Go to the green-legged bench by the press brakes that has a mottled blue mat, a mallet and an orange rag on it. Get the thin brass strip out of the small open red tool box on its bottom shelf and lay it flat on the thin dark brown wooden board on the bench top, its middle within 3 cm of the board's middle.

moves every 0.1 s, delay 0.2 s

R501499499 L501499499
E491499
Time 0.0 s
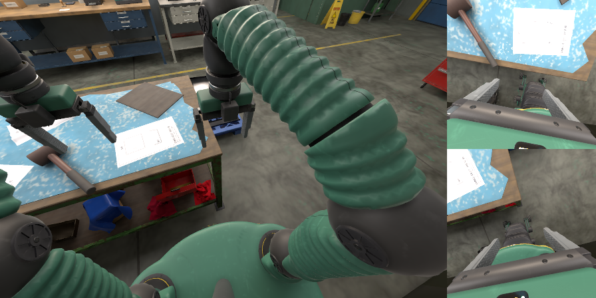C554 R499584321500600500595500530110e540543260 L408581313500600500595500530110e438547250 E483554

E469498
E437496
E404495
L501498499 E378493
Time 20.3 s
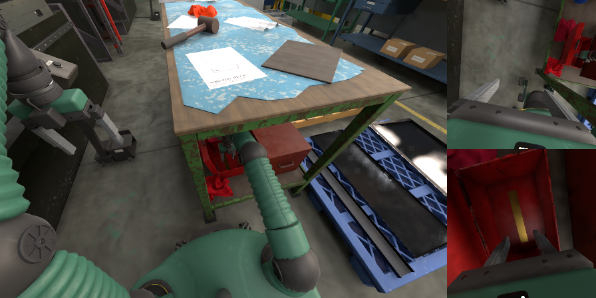C552 R505711392500600499597500526060e523606326 L411581316500600500597500526110e439548251 E485552

R500528499
R500518500
R500510501
R500505500
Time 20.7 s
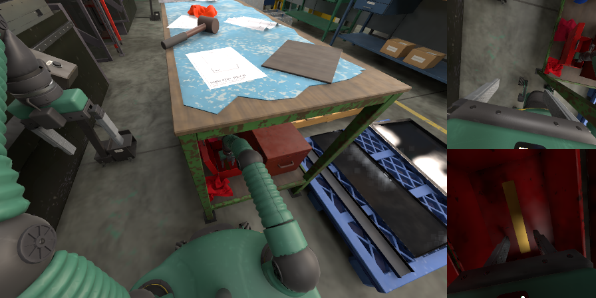C552 R505728391500600499597500526060e523618327 L411581316500600500597500526110e439548251 E485552

R501505499501500500500
R501505499
hold
hold
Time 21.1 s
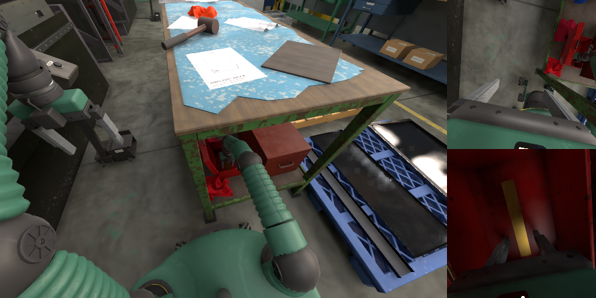C552 R505730392500600500596500526060e523620328 L411582316500600500597500526110e439548252 E485552

R501503499500500500460
R501500499500500500460
R501500499500500500460
R500499499500500500460
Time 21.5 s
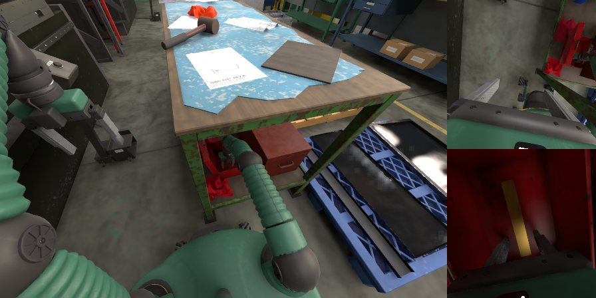C552 R505730392500600500596500526058e523620328 L411582316500600500597500526110e439548252 E485552

R500496499500500500472
R500492499
R500481501
R500470503
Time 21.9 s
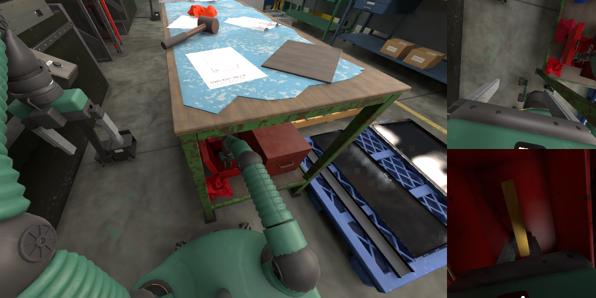C552 R505730391500600500596500526027e523619327 L411581316500600500597500526110e439548251 E485552

R501458505
R501452505
R501450506
R501454506
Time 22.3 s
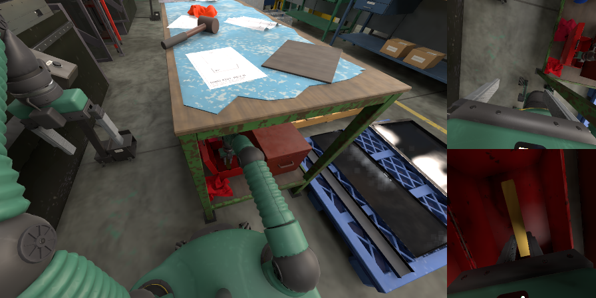C552 R505719392500600500596500526027e523611327 L411581316500600500597500526110e439548251 E485552

R501465505
R500478503
R500489501
hold
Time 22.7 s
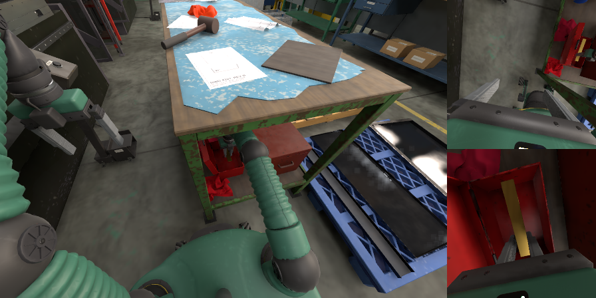C552 R505700395500600500596500526027e524601325 L411581316500600500597500526110e439548251 E485552

hold
hold
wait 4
B498500500
B492500500
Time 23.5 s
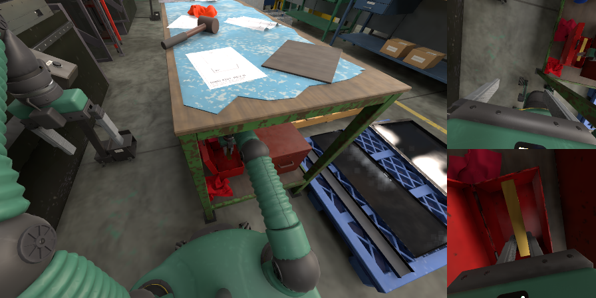C552 R505698395500600500596500526027e524601325 L411581316500600500597500526110e439548251 E485552

B483500500
B474500500
B466500500
B458500501
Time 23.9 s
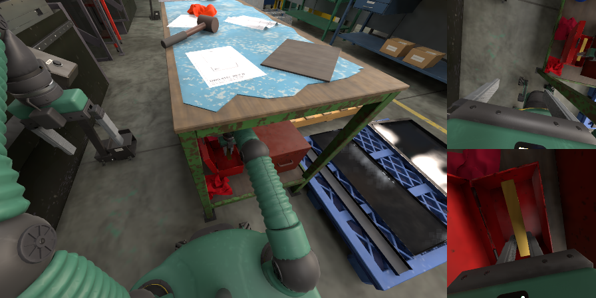C552 R505698395500600500596500526027e524601324 L411582315500600500597500526110e439548251 E485552

B451500501
B445500500
B440500500
B436500501
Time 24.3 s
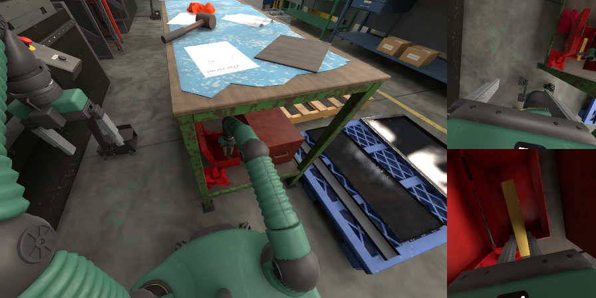C552 R505698395500600500596500526027e524601325 L411582316500600500597500526110e439548251 E485552

B434500501
B432500500
R500499500 B431500500
B432499501
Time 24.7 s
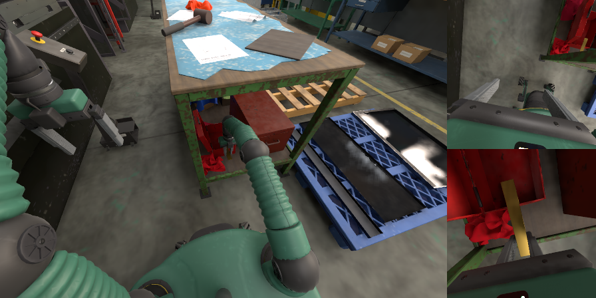C552 R505698395500600500596500526027e524601325 L411581316500600500597500526110e439548251 E485552

B435499501
B438500500
B442500500
B447500501
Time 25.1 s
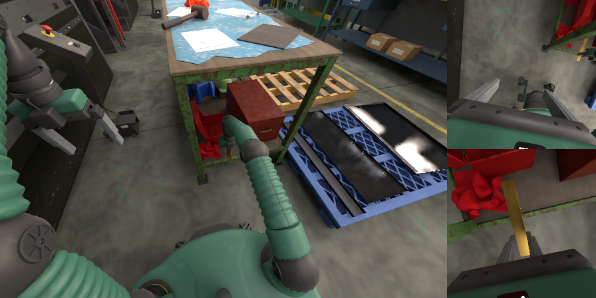C552 R505698396500600500596500526027e524601325 L411581316500600500597500526110e439548251 E485552

B454500501
B461500500
B469500500
B478500500
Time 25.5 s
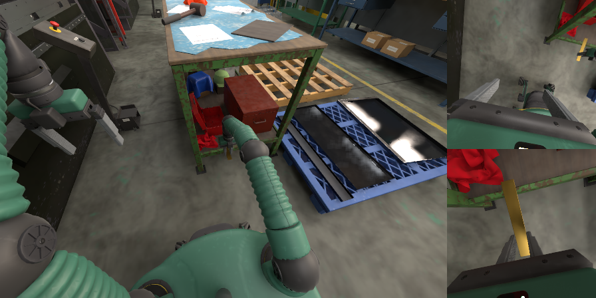C552 R505698396500600500596500526027e524601325 L411581316500600500597500526110e439548252 E485552

B487500500
hold
hold
B500500500
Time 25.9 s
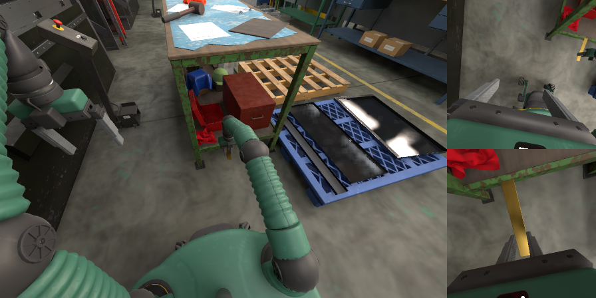C552 R505698396500600500596500526027e524601325 L411581316500600500597500526110e439548252 E485552

R500497499
R500494499e500498500 L501495498e500497501
R500492500e500495500 L500492499e500493501
R501488500e500491501 L500488499e499490501
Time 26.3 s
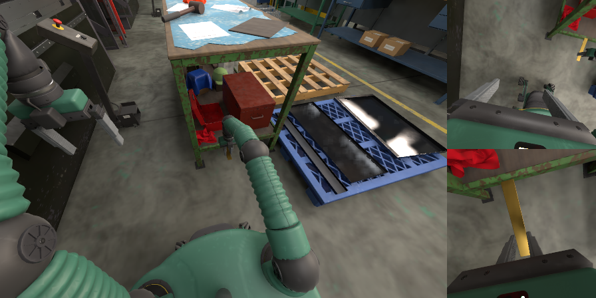C552 R505698395500600500596500526027e524601325 L411581316500600500597500526110e439548251 E485552

R501485499e500488500 L501485499e499487501
R500482499e500485500 L501482499e500484501
R500479499e500482500 L500479499e500481502
R500476500e500480500 L500476499e499480503
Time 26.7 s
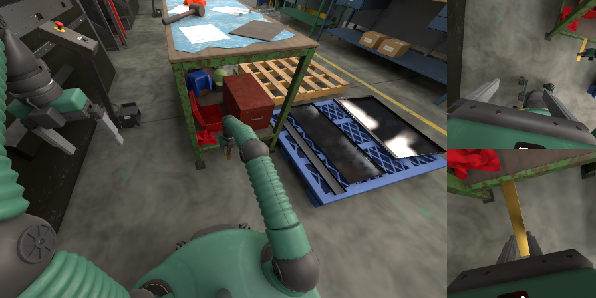C552 R505698395500600500596500526027e524601325 L411581316500600500597500526110e439548251 E485552

R500473500e500478500 L500474500e498480504
R500471499e500477500 L500472500e498480504
R500473499e500478500 L500474499e499479503
R500475499e500480500 L501476498e499479502
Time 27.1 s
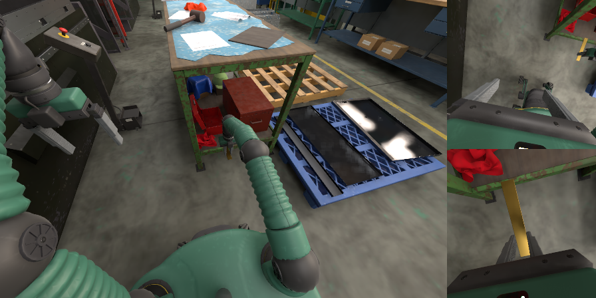C552 R505697395500600500596500526027e524601325 L411580316500600500597500526110e439548252 E485552

R501479499e500482501 L501479499e500479501
R501477499e500481500 L500477499e499480502
R500478499e500481501 L500478499e499480502
R500477500e500481500 L500478499e499480502
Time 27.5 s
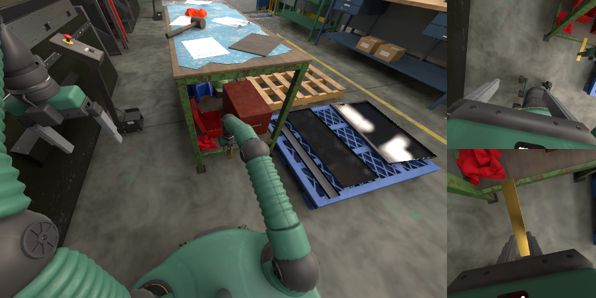C552 R505697395500600500596500526027e524600325 L411580316500600500597500526110e439548252 E485552

R500479500e500482501 L500478499e500479501
R500477499e500480501 L501477499e500479501
R501477499e500480500 L501478499e500479501
R501476499e500480500 L501477499e499480502
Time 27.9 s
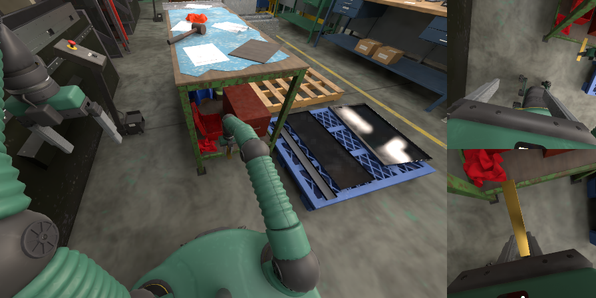C552 R505697395500600500596500526027e524600325 L411580316500600500597500526110e439548252 E485552

R500477499e500481500 L500477499e499480502
R500478499e500481501 L500478499e500479501
R500476499e500481501 L500477499e500479501
R500476500e500481500 L501477499e499479501
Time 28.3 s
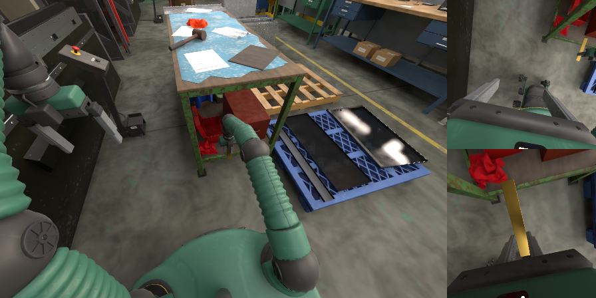C552 R505696395500600500596500526027e524600324 L411580316500600500597500526110e439548252 E485552

R500477500e499481501 L501478499e499479501
R501477499e499480500 L500477499e500479502
R501477499e500480500 L500477499e500479502
R500475499e500480500 L501476499e499479502
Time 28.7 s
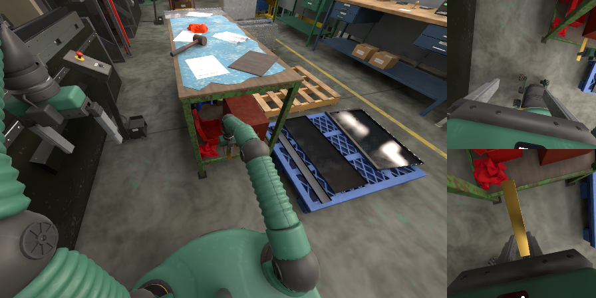C552 R505697395500600500596500526027e524600325 L411580316500600500597500526110e439548252 E485552

R500477499e500480501 L501477499e499479501
R500476499e500480500 L500476499e499479502
R500477499e500481501 L500477498e500479501
R500476499e500480501 L500477499e500479502
